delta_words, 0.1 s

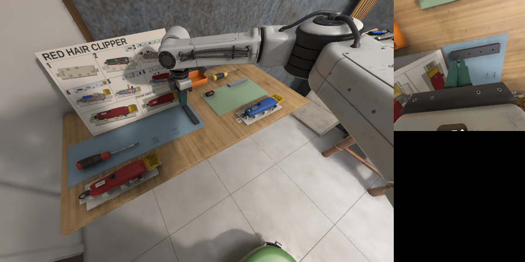R -62 396 445, 0 100 0, 49 0 -87, 6. Base. Head -28 54. Camera 1304, 0 81 58, 100 0 0

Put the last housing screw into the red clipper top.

R left 11 up 27 near 25 tipaway 0 close 6 B500500500
